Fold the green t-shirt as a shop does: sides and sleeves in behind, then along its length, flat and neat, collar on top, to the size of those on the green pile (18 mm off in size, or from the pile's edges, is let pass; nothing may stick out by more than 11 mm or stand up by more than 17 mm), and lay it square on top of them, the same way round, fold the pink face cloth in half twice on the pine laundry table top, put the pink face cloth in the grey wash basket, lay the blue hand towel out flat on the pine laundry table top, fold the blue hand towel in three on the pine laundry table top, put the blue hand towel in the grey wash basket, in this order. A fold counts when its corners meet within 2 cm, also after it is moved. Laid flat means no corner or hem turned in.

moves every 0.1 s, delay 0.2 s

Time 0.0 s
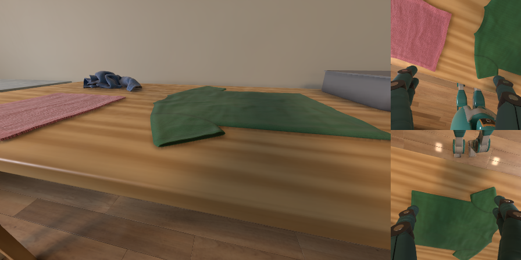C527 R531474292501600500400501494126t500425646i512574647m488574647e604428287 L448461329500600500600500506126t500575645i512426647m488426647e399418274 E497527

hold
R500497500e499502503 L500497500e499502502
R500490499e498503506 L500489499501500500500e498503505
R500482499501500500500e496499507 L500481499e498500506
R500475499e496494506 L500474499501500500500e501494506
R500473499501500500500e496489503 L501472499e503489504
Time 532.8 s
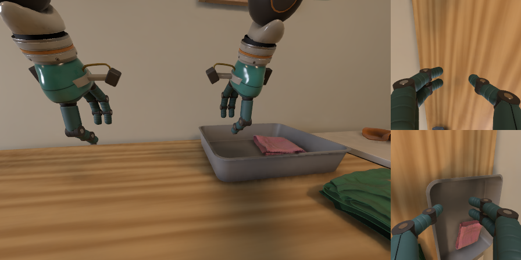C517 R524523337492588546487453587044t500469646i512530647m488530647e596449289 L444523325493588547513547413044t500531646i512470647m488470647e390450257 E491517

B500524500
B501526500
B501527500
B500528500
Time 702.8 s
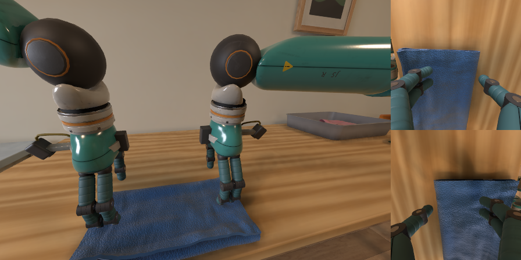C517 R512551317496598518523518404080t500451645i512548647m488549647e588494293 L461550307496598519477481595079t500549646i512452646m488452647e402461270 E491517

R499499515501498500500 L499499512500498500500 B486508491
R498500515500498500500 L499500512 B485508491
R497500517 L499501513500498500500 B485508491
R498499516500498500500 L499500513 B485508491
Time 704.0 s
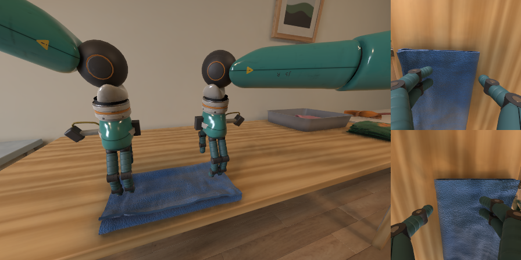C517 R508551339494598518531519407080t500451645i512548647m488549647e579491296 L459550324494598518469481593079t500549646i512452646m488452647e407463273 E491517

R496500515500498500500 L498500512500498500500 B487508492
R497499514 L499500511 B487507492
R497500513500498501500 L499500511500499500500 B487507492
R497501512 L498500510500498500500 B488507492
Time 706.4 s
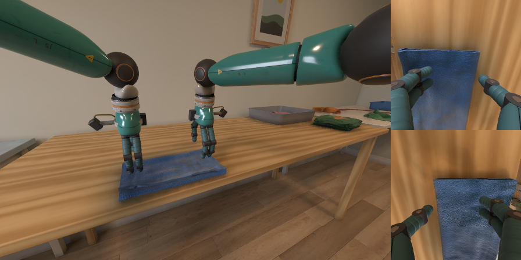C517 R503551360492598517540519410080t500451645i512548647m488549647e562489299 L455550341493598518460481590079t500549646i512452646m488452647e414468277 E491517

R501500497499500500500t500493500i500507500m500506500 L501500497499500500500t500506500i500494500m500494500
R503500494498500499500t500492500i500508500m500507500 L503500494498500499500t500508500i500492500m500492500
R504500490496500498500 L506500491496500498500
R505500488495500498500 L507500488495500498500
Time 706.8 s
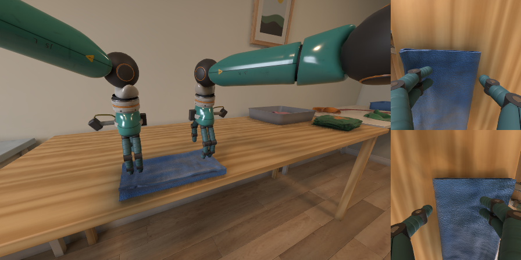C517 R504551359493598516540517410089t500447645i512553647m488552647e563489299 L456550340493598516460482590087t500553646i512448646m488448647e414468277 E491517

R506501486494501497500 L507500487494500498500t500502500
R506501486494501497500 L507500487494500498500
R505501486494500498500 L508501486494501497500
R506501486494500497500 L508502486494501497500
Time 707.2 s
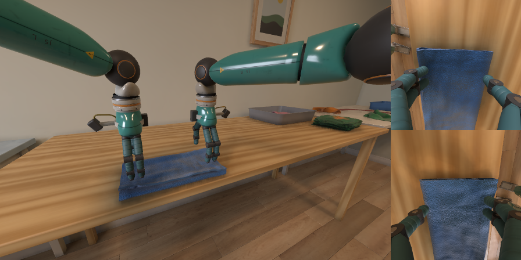C517 R506551353497600508540508409095t500444645i512556647m488555647e564488299 L459550334496600508460491591095t500557646i512445646m488445647e414468277 E491517

R506503485493500497500 L507503486493500498500
R505504484493500497500 L508504486493500497500
R505506486493500497500 L507505487493500497500
R504508488494500498500 L506507489493500497500
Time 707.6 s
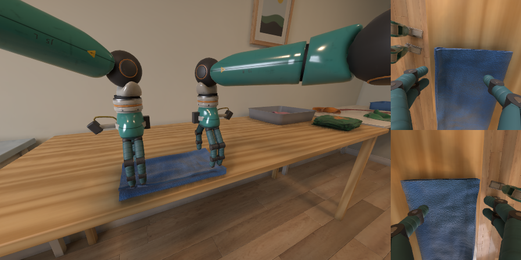C517 R509553345502600497540496408095t500443645i512556647m488555647e565489299 L463552327501600497461503592095t500557646i512445646m488445647e414470277 E491517

R502511493495500498500 L504511493495500498500
R501513498 L501514498497500499500
R500513500 L500513500
R500512500 L500511500
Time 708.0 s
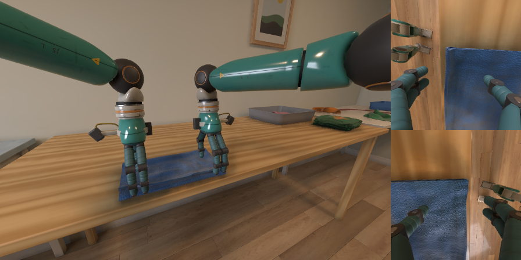C517 R510558343504599491539490409095t500443645i512556647m488555647e563491298 L464557324504599490461511591095t500557646i512445646m488445647e415474277 E491517

R500507500500500500500 L500507500
hold
hold
Rt500499500
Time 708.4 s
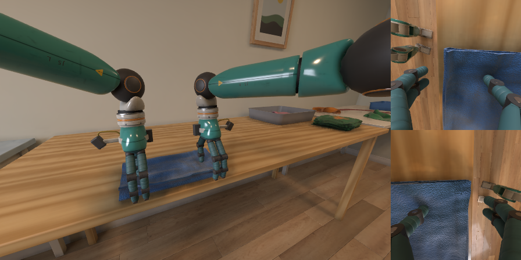C517 R510560343504600491539490409095t500443645i512556647m488555647e563493298 L464559324504599491461510591095t500557646i512445646m488445647e416476277 E491517

hold
hold
R500501500 L500501500
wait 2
R500501500 L500501499t500500499
R501501498 L501501498
R501501496 L502501496
R502501496 L502501496t500499500
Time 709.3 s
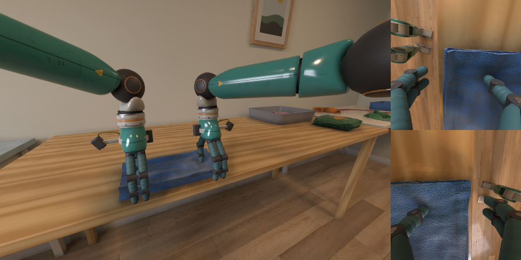C517 R510560342504600491539490409096t500442645i512556647m488555647e563493298 L464559324504599491461510591096t500558645i512445646m488445647e415476277 E491517

R502501496 L502501496
R502501496t500502501 L502501495t500498501
L501500496t500497501
R501500499t500503501
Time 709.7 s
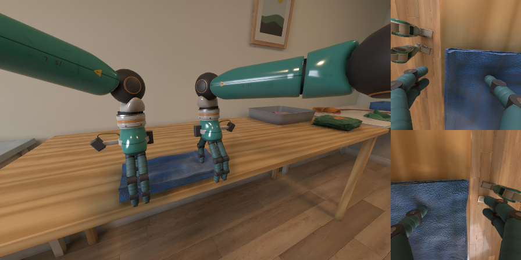C517 R511560341504600491539491409097t500441645i512556647m488555647e565493298 L465559322504600491461510591097t500559645i512445646m488445647e415475277 E491517

hold
Rt500504501 Lt500497501
Rt500504500
Lt500497501
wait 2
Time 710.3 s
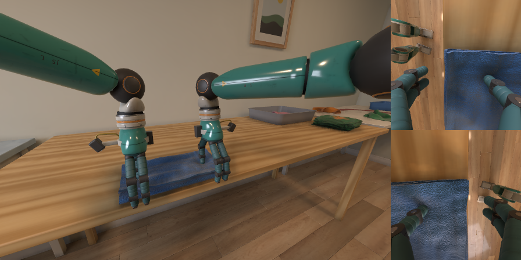C517 R511560340504600491539490409095t500443645i512556647m488555647e566493298 L465559322504600491461510591095t500557646i512445646m488445647e414475277 E491517

R500501498 L501501499
R501501497 L502501497
R502501496 L502501495
R503501495 L502501494
R503501494 L503501494
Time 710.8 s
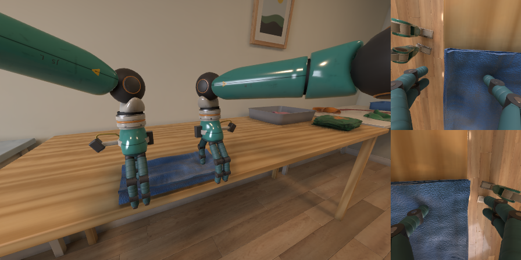C517 R511560339504600491540491409095t500443645i512556647m488555647e567493298 L466559321504600491461510591095t500557646i512445646m488445647e414475277 E491517

R503501494 L503501493
R503501495 L503501493t500498500
R502501495 L502501494
R502501494 L502501494
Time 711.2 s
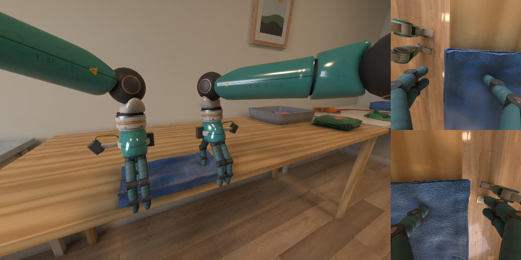C517 R512560337504600491539491409095t500443645i512556647m488555647e570494297 L467559318504600491461510591095t500557646i512445646m488445647e413474277 E491517

R503501494 L502501493
R503501496t500501501 L502501495
R502501497 L501501496
hold
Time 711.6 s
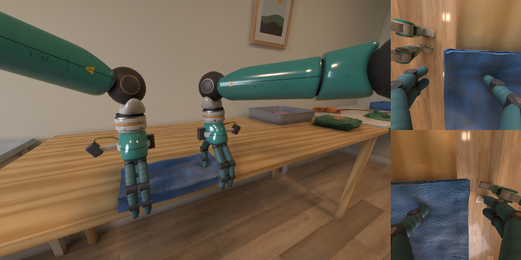C517 R513560335504600491539491409095t500443645i512556647m488555647e572494297 L468559316504600491461510591095t500557645i512445646m488445647e413474276 E491517

Rt500502500
L500501500t500499500
hold
L500500500
L500495500
L500489500
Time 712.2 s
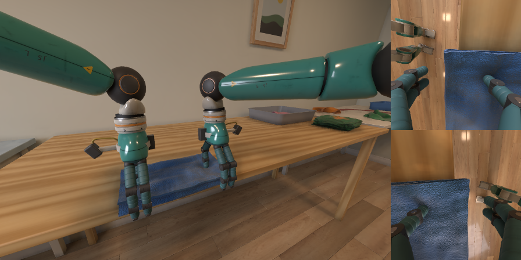C517 R514560334504600491540491409096t500443645i512556647m488555647e573494297 L468559315504599491461510591095t500557645i512445646m488445647e412474276 E491517

L498485501501500500500
L496484503504500501500t500501500
Rt500502500 L491486506505500502500t500501500
L487490509506500503500
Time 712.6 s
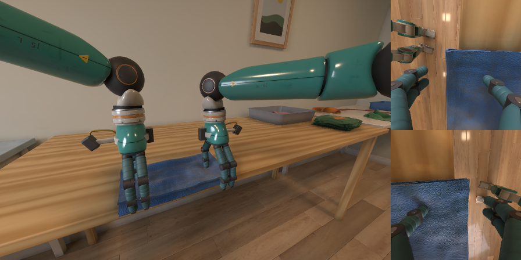C517 R514560334504600491540491409096t500443645i512556647m488555647e573494297 L467552316503600494461506592095t500556645i512445646m488445647e411470275 E491517

L484493511507500503500
Rt500502500 L484495511507500503500
L485496509507500503500
L488497507507500503500
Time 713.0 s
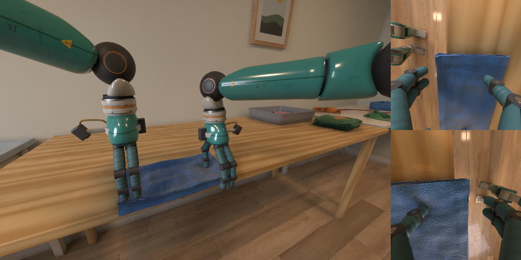C517 R514560334504600491540490409095t500443645i512556647m488555647e573494297 L461549320499600503461496592095t500557645i512445646m488445647e407466274 E491517

L491499506506500503500
Rt500502501 L494500504504500502500
L497500502502500501500
hold
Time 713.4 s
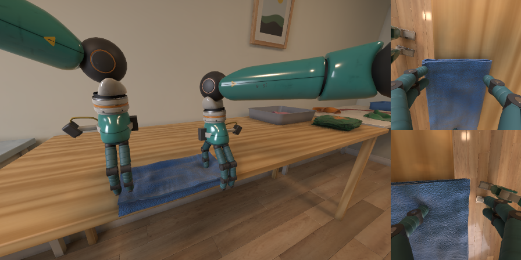C517 R514560334504600491540490409095t500443645i512556647m488555647e573494297 L457549323495599512461487591095t500557645i512445646m488445647e405465272 E491517

hold
hold
L501502499
L502504499
L503506499
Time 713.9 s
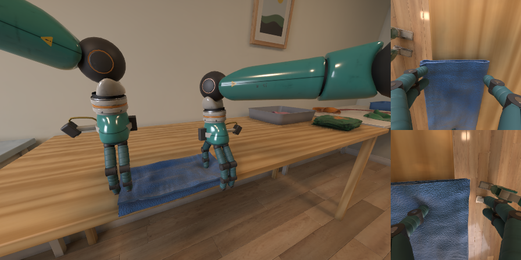C517 R514560334504600491540491409095t500443646i512556647m488555647e573494297 L456549323494599513461486591095t500557645i512445646m488445647e405465272 E491517

Rt500501500 L503507499e504500502
L503508498
L503508498
L502510498
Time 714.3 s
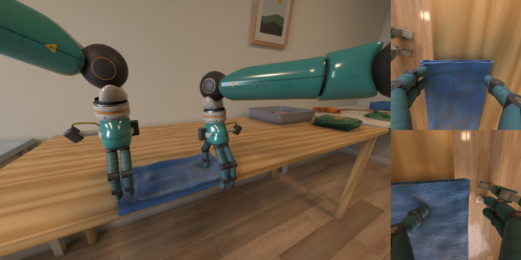C517 R514560334504600491540491409095t500443646i512556647m488555647e573494297 L458552323494599513461486591095t500557645i512445646m488445647e406465273 E491517

L501509499
L501509499
L501509498
L501509498
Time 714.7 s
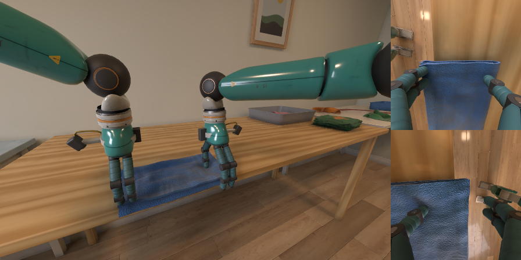C517 R514560334504600491540490409095t500443646i512556647m488555647e573494297 L458556322494599513461486591095t500557645i512445646m488445647e407468274 E491517

L501509498
L501509499
L501508499
Rt500501500 L500507499
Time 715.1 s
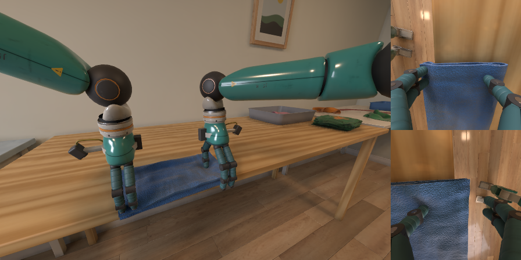C517 R514560334504600491540491409095t500443646i512556647m488555647e573494297 L459560321494599513461486591095t500557645i512444646m488445647e408470274 E491517

L500505499m500499500
L500503500
hold
hold
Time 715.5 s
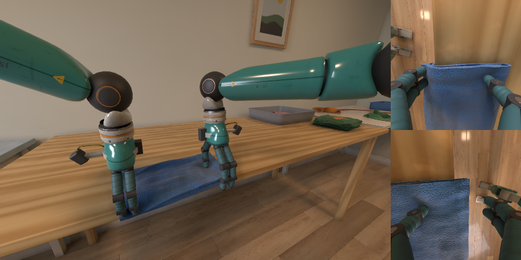C517 R514560334504600491540490409095t500443645i512556647m488555647e573494297 L459562321494599513461486591096t500557645i512444646m488444647e408471274 E491517

R500500500 L500498500
R500499500 L500493499i500500501
R500497500 L501486498
R500496500 L502482498
R500495500 L502482498
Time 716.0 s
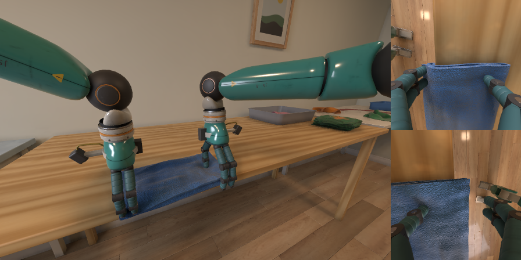C517 R514560334504600491540490409095t500443645i512556647m488555647e573494297 L459560320494599513461486591096t500557645i512444647m488444647e407469274 E491517

R500495500 L503485498498500499500
R500495500 L504490498496500498500i500500499
R500495500t500499500 L506493499494500498500
R500495500 L509495499493500497500
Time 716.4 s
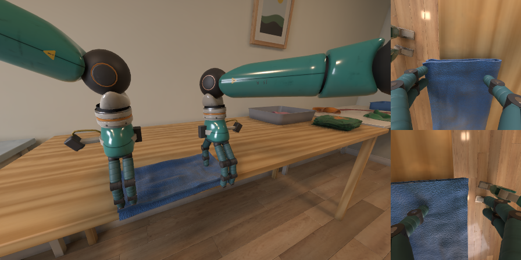C517 R514558334504600491540490409095t500444645i512556647m488555647e573493297 L460552319496599510461489591096t500557645i512444647m488444647e406466273 E491517

R500495501 L509497499493500497500
R499495501 L509499498493500497500
R499496501 L509501497494500497500
R500496500 L508503495494500498500
